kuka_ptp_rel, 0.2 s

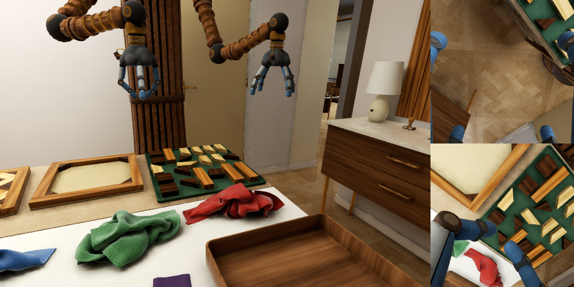R joints 49 47 -86 98 47 -98 -40, 647 -196 337, 0 0 -100, 10 100 0, 23, tips 0 -25 174, 142 0 161, 0 17 172, -142 0 161. L joints 10 24 6 89 -3 -112 74, 680 392 337, 0 0 -100, 0 -100 0, 195, tips 0 110 179, 110 0 179, 0 -110 179, -110 0 179. Torso joints 709. Base. Camera 1635 -315 466, -87 38 -32, 40 92 1

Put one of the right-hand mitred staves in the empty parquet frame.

R: PTP_REL {A1 0.18, A2 -0.03, A3 -0.07, A4 0.17, A5 -0.02, A6 -0.02, A7 -0.01}
R: GRIP(41.1)
R: SET_thumb({thumb_x 0.0, thumb_y 1.5, thumb_z 0.4})
R: SET_index({index_x -0.5, index_y 0.0, index_z 1.0})
R: SET_middle({middle_x 0.0, middle_y -0.3, middle_z -0.2})
R: SET_ring({ring_x 0.4, ring_y 0.0, ring_z 1.0})
L: PTP_REL {A1 -0.04, A2 -0.09, A3 -0.01, A4 0.23, A5 -0.01, A6 -0.10, A7 0.04}
SET_base({forward 20.2, left 54.5, turn_left 0.68})
